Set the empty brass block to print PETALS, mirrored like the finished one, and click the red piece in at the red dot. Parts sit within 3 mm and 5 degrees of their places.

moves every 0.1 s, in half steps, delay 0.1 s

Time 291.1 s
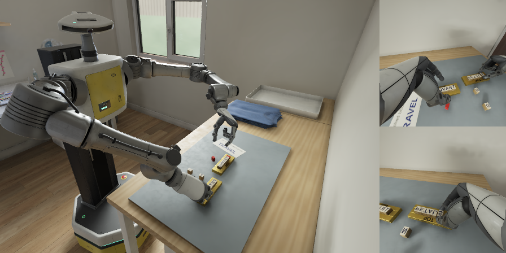C529 R517644385534582547580501440005t516534634i517564636m507549567r489546560e415549355 L537624440466583455417495555026t514479634i516419635m507453580r489457571e514582562

R498500504t500512496
Rt500512496
Rt500512496
Rt500511497
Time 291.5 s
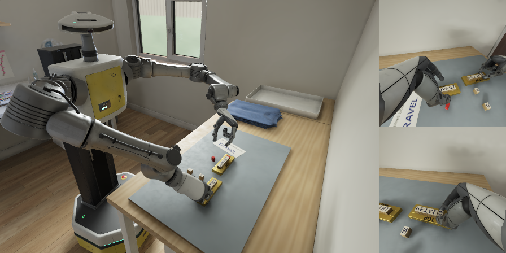C529 R517645385534582547580501440005t516535634i517564636m507549567r489546560e415550355 L537624440466582455417495555026t514479634i516419635m507453580r489457571e514582562

Rt500511497
R498498504t500509498i501491497
R498500504498500499500t500503499i500497499
R499500506t500500499i500501500
R500500504t500499500
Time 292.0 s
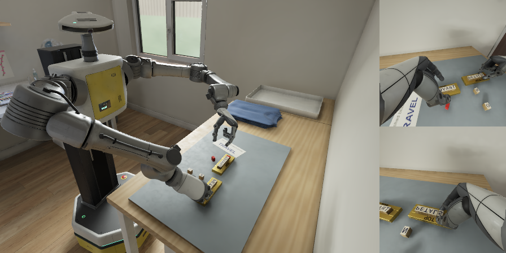C529 R517645385534582546580501440006t516534634i517564636m507549567r489546560e415550355 L537624440466582455417495555026t514479634i516419635m507453580r489457571e514582562

R500500504i500501500
Rt500499500
Rt500497500i500503500
Rt499493500i500509500m500499503r500499503
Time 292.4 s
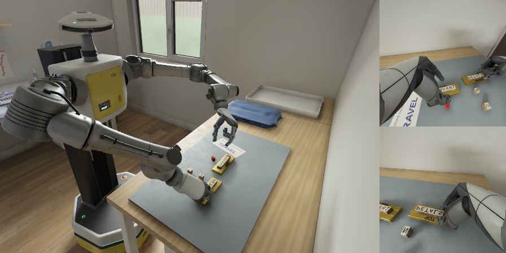C529 R517645385534582546580501440008t516533634i517566636m507549567r489546560e415551355 L537624440466583455417495555026t514479634i516419635m507453580r489457571e514582562

Rt498491500i499508500m500499505r500499506
Rt499491500m500499509r500499507
Rt499495500m500499508r500499506
R499494502t500499500i500501499m500498505r500499505 L498498504
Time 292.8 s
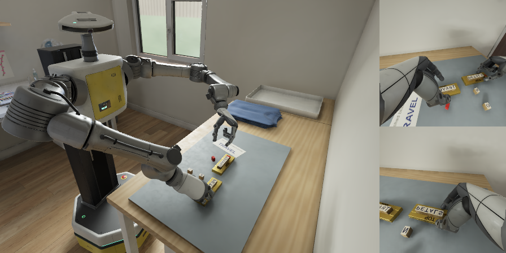C529 R517645386534582546580501440021t514524634i516574636m507547574r489545566e415551355 L537624440466582455417495555026t514479634i516419635m507453580r489457571e514582562

R497476501t500498500i500504499m500499503r500498504 L505494516
R495458504t500497500i500506500m499500502r500499503 L513490534
R497450523498506499500t500498500 L523486558
R499454545497512501500m500501502 L530482575
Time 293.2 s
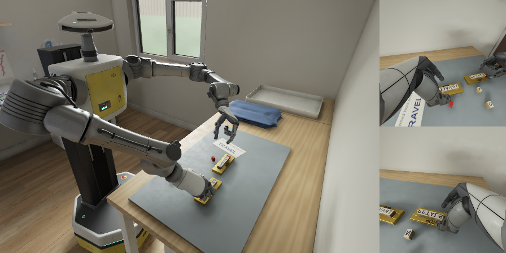C529 R517639386535582546579500439025t514522634i516579635m507546579r489543571e414547355 L539623444466583455417495555026t514479634i516419635m507453580r489457571e513581565

R503464572499520502500e523500512 L534482581
R506472591500528500500e545506522 L535480582
R506484599500532500500e563514531 L536482581
R507494601500532500500e580518545 L534482577
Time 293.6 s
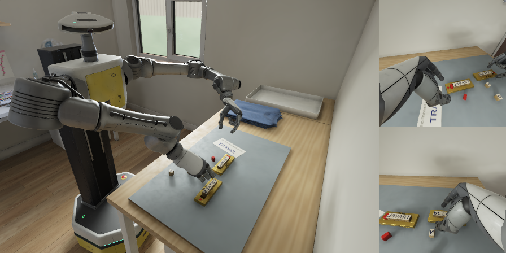C529 R518632401542582539568500426026t514521634i516581636m507547580r489543571e417546357 L547619462466583455417496555026t514479634i516419635m507453580r489457571e510581577

R506508603500532500500e591524558 L524486561
R506516603498532499500e598528571 L517490545
R505524600499532502500e599532582 L508492523
R505526596499530502500
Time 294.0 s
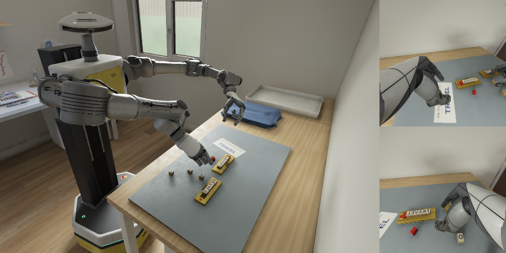C529 R520634423550582528549500413026t514521634i516581636m507547580r489543571e435550369 L553617474466582455417496555026t514479634i516419635m507453580r489457571e506581586

R503526579500524500500
R500524555500518500500
R498512529
R498502508
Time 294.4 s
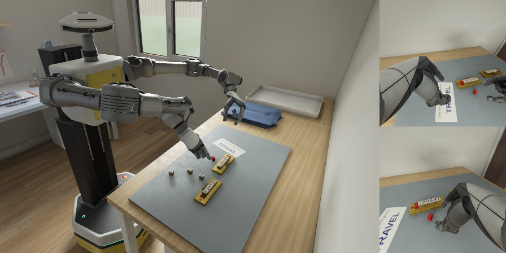C529 R521640437553583519534500406026t514521634i516580636m507547580r489543571e451557385 L553617474465582455417495555026t514479634i516419635m507453580r489457571e506580586

hold
hold
hold
hold
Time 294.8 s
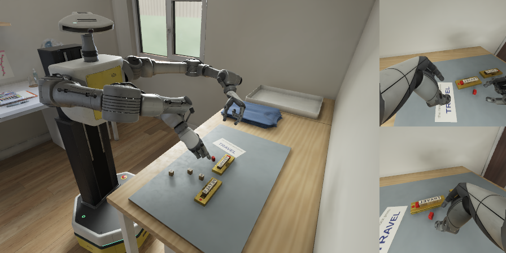C529 R521640438553583519534500406026t514521634i516581636m507547580r489543571e451558386 L553617474466582455417495555026t514479634i516419635m507453580r489457571e506580586

hold
R497498496
hold
hold
R498498499
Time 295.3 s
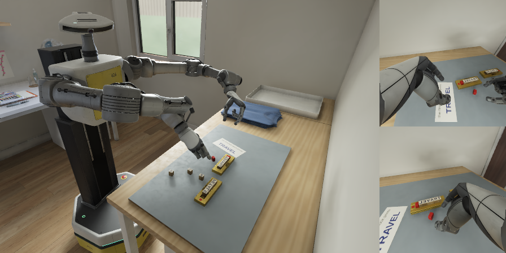C529 R521640437553583519534500406026t514521634i516581636m507547580r489543571e451558386 L553617474465582455417495555026t514479634i516419635m507453580r489457571e506580586

hold
R506502501500502500500t501503500i500496500
R521512507t501505501i500494500
R533522511499504497500
R533528511499504497500t501504500i500494500
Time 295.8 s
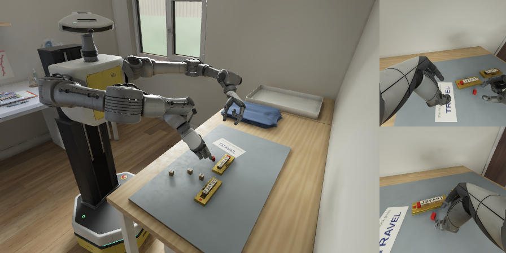C529 R525642438553583518533500405021t514524634i517576636m507547580r489543571e453559388 L553617474466582455417495555026t514479634i516419635m507453580r489457571e506580586

R525524509500504500500t501505500i500494500
R513516505t501505500i500494500
R504508502t501504500i500494500
Rt501505500i500494500
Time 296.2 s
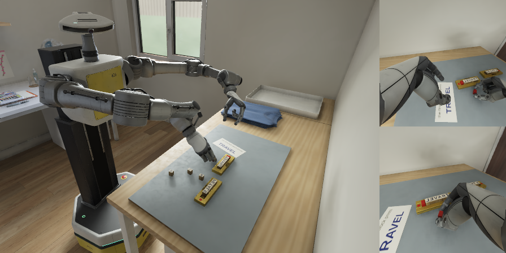C529 R530647440554583517530500405012t515530634i517570636m507547580r489543571e456564392 L553617474465582455417495555026t514479634i516419635m507453580r489457571e506580586

Rt501505500i501494500
Rt501505500i501494500
Rt500501500i500497500
Rt500505499i500494498m500500499r500500499
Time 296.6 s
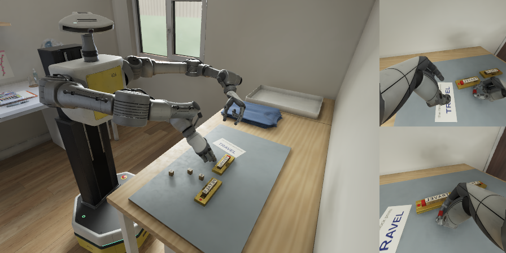C529 R530647440554583517530500405006t516533635i517565636m507547580r489543571e456564392 L553617474466582455417495555026t514479634i516419635m507453580r489457571e506580586

Rt501509497i501490496m500500497r500500497
Rt501513496i502488495m500500496
Rt501512496i502489496r500500497
R498486499t501513496i502488496m500500497r500500497
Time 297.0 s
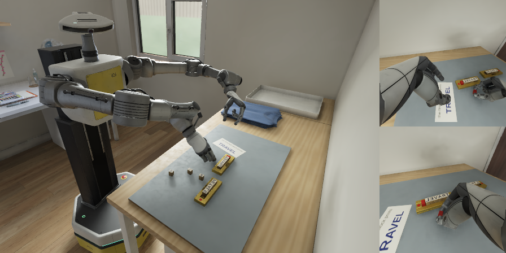C529 R530647440554583517530500405005t516534634i517563635m507547577r489543569e456564392 L553617474465582455417495555026t514479634i516419635m507453580r489457571e506580586

R497466501t501513497m500500497r500500497
R494452490498496499500t501512497m500500497r500500497
R488450471498492499500t501512497m500500497r500501497
R482456445496484498500t501512496m500500497r500501497
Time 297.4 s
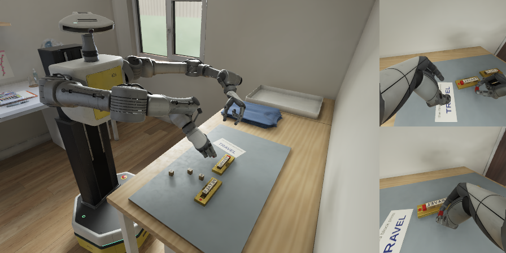C529 R529640439554582517532499405005t516534634i517563635m507547574r489544565e455560391 L553617474465582455417495555026t514479634i516419635m507453580r489457571e506580586

R477462420495476497500t501513496m500500497r500501497 L496498498
R471470405495472497500t501512496m500500497r500501497
R469476402495472497500t501512497m500500497
R468486403494472494500
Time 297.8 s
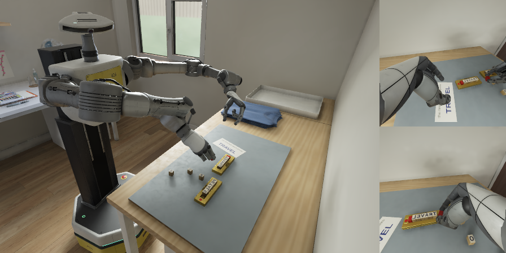C529 R525632421552582524548495413005t516534634i517563635m507547570r489545561e442552375 L553617474465582455417495555026t514479634i516419635m507453580r489457571e506580586

R470494404494472494500t501512497m500501498r500501499e413484433
R470500404496472495500t501513496
R470502403496472495500t501513496
R469512402494472494500t501513496
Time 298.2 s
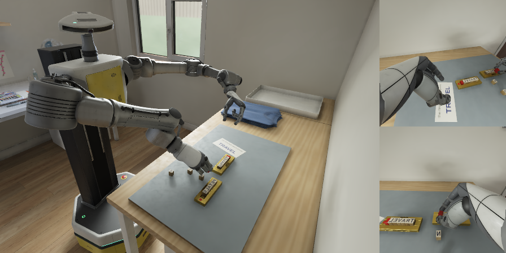C529 R519632401549582531565489425005t516534634i517563635m507548568r489546560e422548360 L553617474465582455417495555026t514479634i516419635m507453580r489457571e506580586

R470518403494472494500t501512497
R473522415496476495500
R480522435497482496500
R487518461499488497500t501513496e482524488
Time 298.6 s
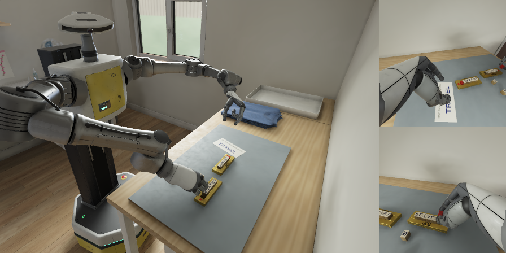C529 R513636382545582536578484439005t516534634i517563635m507548568r489546560e406549351 L552617474466582455417495555026t514479634i516419635m507453580r489457571e506580586

R494508486
Rt501513496
Rt501512496
Rt501512496
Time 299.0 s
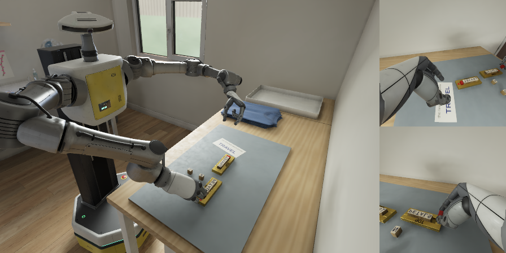C529 R512638378544581538580483443005t516534634i517563635m507548568r489546560e402552349 L553617474466582455417495555026t514479634i516419635m507453580r489457571e506580586

Rt501512497
hold
R499498502
Rt501513496
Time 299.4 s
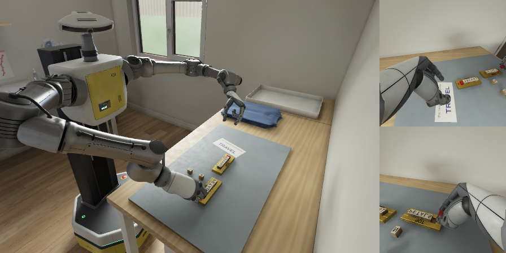C529 R512638378544581538580483442005t516534634i517563635m507548568r489546560e402552349 L552617474466582455417495555026t514479634i516419635m507453580r489457571e506580586

R499498502
Rt501513496
Rt501512497
R500500504
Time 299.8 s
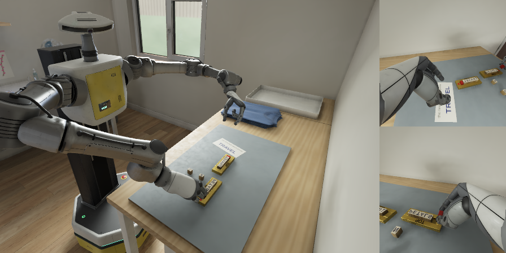C529 R512638379544581538580483442005t516534634i517563635m507548568r489546560e402552349 L553617474466582455417495555026t514479634i516419635m507453580r489457571e506580586

R507510517500502500500
R514520528500504500500t501513496e521544500
R513520523e511546497
R505514512
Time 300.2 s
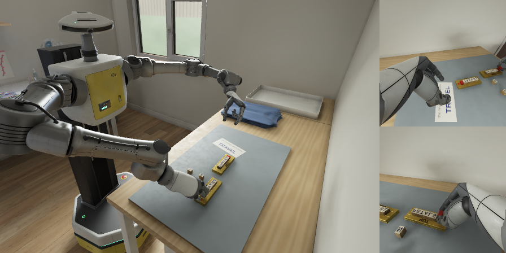C529 R514641383545581537579484441005t516534634i517563635m507548568r489546560e404556349 L553617474466582455417495555026t514479634i516419635m507453580r489457571e506580586

R500510504t501512496
R498508504t501512496e499522497
R496506503t501512497e499522497
R495502502e504510500
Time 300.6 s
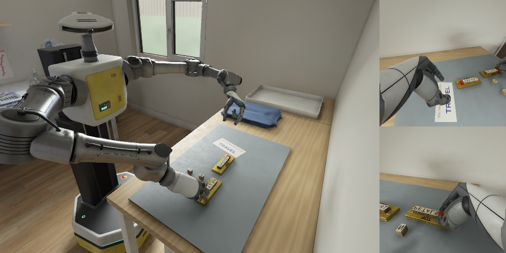C529 R515643383545581537579484441005t516534634i517563635m507548568r489546560e405561349 L552617474466582455417495555026t514479634i516419635m507453580r489457571e506581586

R497502501506500506500t501513497
R500504500512500516500
R504504497513500518500t501512496
R506500497511500517500t501512496
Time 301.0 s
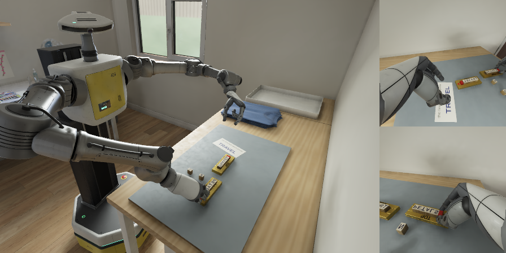C529 R515645383539582542580492440005t516535634i517564636m507548568r489546560e407559350 L552617474466582455417495555026t514479634i516419635m507453580r489457571e506580586

R504498497508500511500
hold
hold
hold
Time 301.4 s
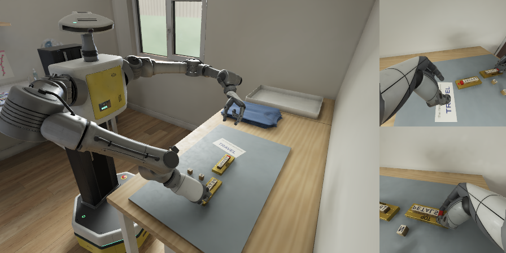C529 R515645383534582546580500440005t516534634i517563635m507548568r489546560e413551354 L553617474465582455417495555026t514479634i516419635m507453580r489457571e506580586

R497498501
hold
Rt501506498i501494498
R496500500t500500501i500499500
R496502500t500499500i500501500
R496502498
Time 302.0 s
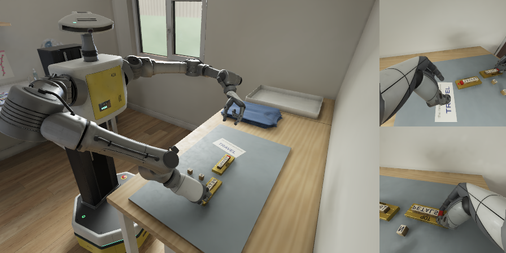C529 R515645383534582546580500440006t516534634i517564636m507548568r489546560e413550354 L553617474466582455417495555026t514479634i516419635m507453580r489457571e506580586

Rt500500499i500501499
Rt500499500i500501500
Rt499495500i499505500m500500501r500500501
R497500501t499492500i499509500m500501504r500498505
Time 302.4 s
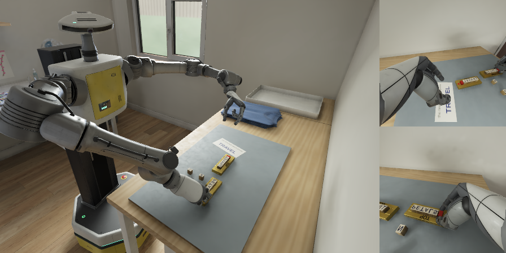C529 R515645383534582546580500440008t516533634i517566635m507548568r489546560e413551354 L553617474466582455417495555026t514479634i516419635m507453580r489457571e506580586

Rt498491500i499507500m500499505r500499506
Rt499491500i500504500m499499508r500499506
Rt499493500r500499506
R498488504492502502500t500500501m499501504r500499505
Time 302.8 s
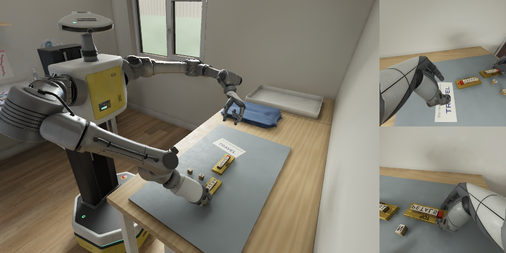C529 R515645382534582546580500440019t514525634i516574636m507548573r489545566e413551354 L553617474466582455417495555026t514479634i516419635m507453580r489457571e506580586

R499470506479502509500t501504501m500500502r500499504
R498464512469502515500t501505500m500500502
R491474520464502517500m500500502
R483488523464502517500m500500502e543462539
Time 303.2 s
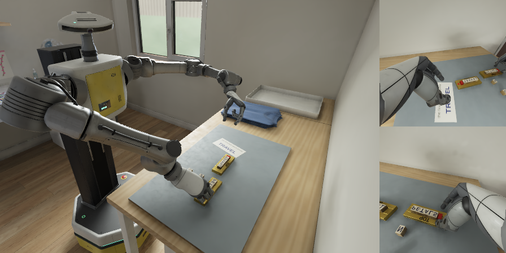C529 R515641383529589534579497439019t514526635i516574636m507547578r489543571e415544357 L552617474466582455417495555026t514479634i516419635m507453580r489457571e506580586

R479500523464502517500m500500502
R482506520465504515500
R489510517466504518500
R494508511472502514500
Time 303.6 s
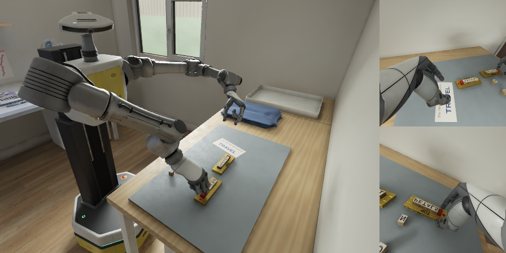C529 R511641386519598509579490439017t515527634i516574636m507547580r489543571e424537364 L553617474465582455417495555026t514479634i516419635m507453580r489457571e506580586

hold
hold
hold
hold
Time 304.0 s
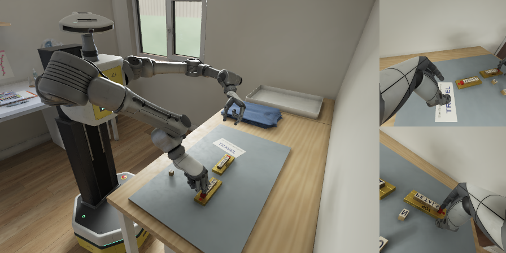C529 R511642387513599497579488440017t515527634i516574636m507547580r489543571e429536369 L553617474465582455417495555026t514479634i516419635m507453580r489457571e506580586

hold
hold
R496500498
hold
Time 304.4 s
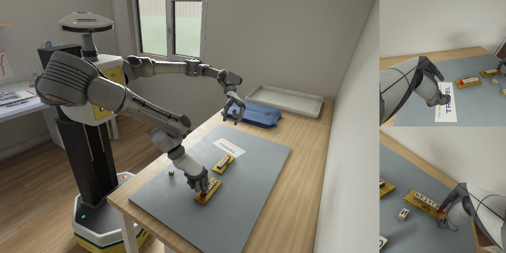C529 R511642387513599497579488440017t515527634i516574636m507547580r489543571e429536369 L553617474466582455417495555026t514479634i516419635m507453580r489457571e506580586

hold
hold
R496500503
R496504503
R496510503
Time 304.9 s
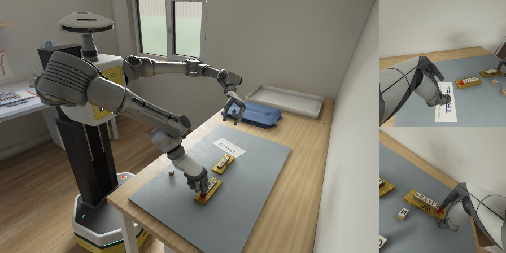C529 R510642387513599497579488440017t515527634i516574636m507547580r489543571e429536369 L553617474466582455417495555026t514479634i516419635m507453580r489457571e506580586

R497514501
R496522500
R496530500
R496534500
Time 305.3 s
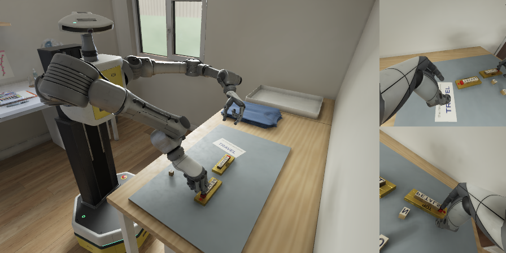C529 R510643388514599496579486440017t515527634i516574635m507547580r489543571e430537369 L552616474466582455417495555026t514479634i516419635m507453580r489457571e506580586

R494536499
R493536501i500499501 L502502496500500500500
R492536502
R495536502
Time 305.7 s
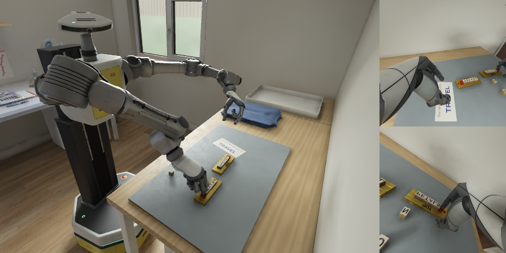C529 R510644388517598495578484440017t515527634i516575635m507547580r489543571e430539369 L552616475466582455417496555026t514479634i516419635m507453580r489457571e506581586

R497534501
R499534497i501498501
R500536496i501498501
R496536498
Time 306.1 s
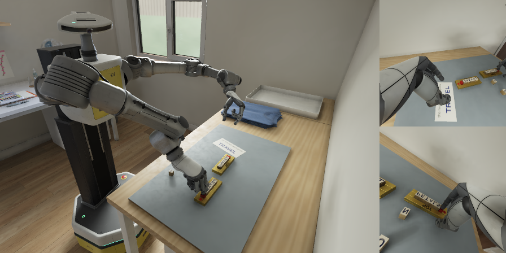C529 R511643388517598495578483440017t515527634i516573635m507547580r489543571e431539369 L552616474466582455417496555026t514479634i516419635m507453580r489457571e506581586

R492536502
Ri501501502
hold
hold
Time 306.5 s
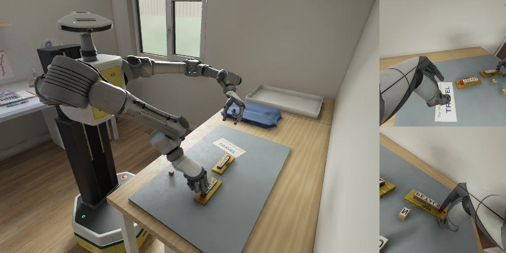C529 R511643387517598495578483440016t515527634i516573635m507547580r489543571e430539369 L552617475466582455417496555026t514479634i516419635m507453580r489457571e506581586

R495536502i501501501
R495534502i501501501
R496518500
R496498498
R498480499i500500501e496478507
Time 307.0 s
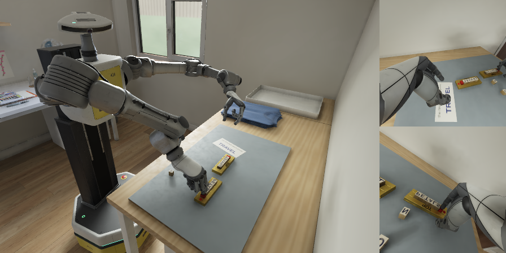C529 R510643387516599495578485440017t515527634i517574636m507547580r489543571e430538369 L553617474466582455417496555026t514479634i516419635m507453580r489457571e506581586

R497460501i500500501
R492446502497500496500i499499499
R487450502492500489500
R486466501486500484500
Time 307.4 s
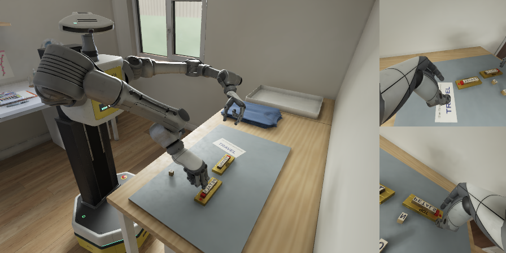C529 R510636388515599496578485440017t515527634i517574637m507547580r489543571e427532369 L553617474466582455417495555026t514479634i516419635m507453580r489457571e506581587

R486478501479502480500
R486488504475502480500
R487496507471502482500
R486502506469504486500
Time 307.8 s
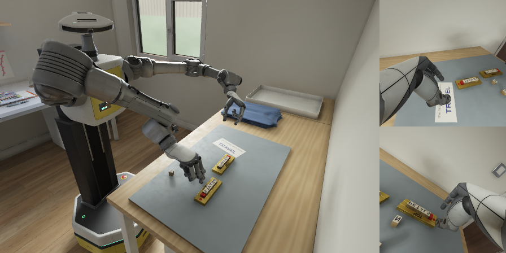C529 R508630387530593480574464443017t515527634i516573635m507547580r489543571e427531370 L553617474466582455417495555026t514479634i516419635m507453580r489457571e506581586

R487504507469504490500
R490502506473504495500
R491502504481504497500
hold
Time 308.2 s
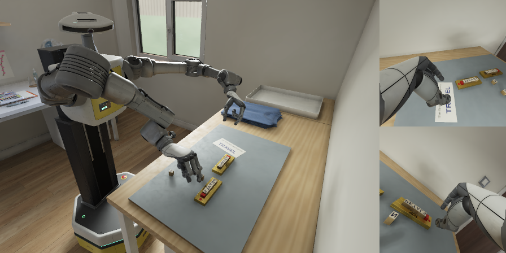C529 R506630388535586462570449450017t515527634i516573635m507547580r489543571e435534376 L553617474466582455417495555026t514479634i516419635m507453580r489457571e506581586

hold
hold
hold
hold
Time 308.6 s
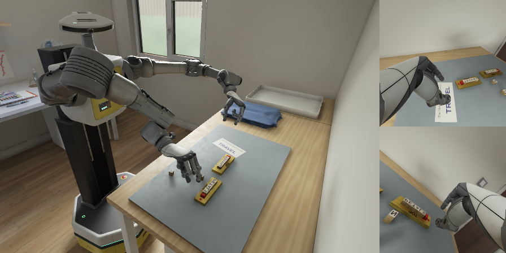C529 R506631388535584458569447451017t515527634i516573635m507547580r489543571e437534377 L553617474466582455417496555026t514479634i516419635m507453580r489457571e506581586

hold
hold
hold
hold
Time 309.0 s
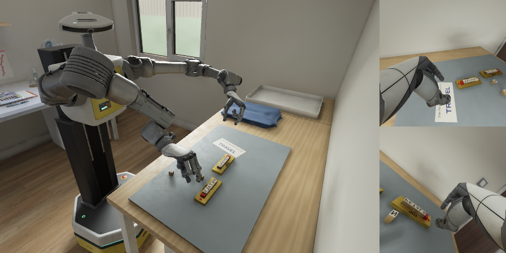C529 R506631388535584458569447451017t515527634i516573635m507547580r489543571e437535377 L553617474466582455417496555026t514479634i516419635m507453580r489457571e506581586

hold
hold
hold
hold
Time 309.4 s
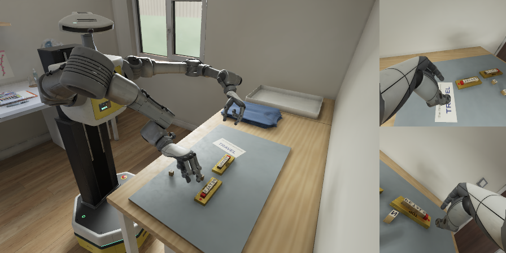C529 R506631388535584458569447451017t515527634i516573635m507547580r489543571e437535377 L553617474466582455417496555026t514479634i516419635m507453580r489457571e506581586

done
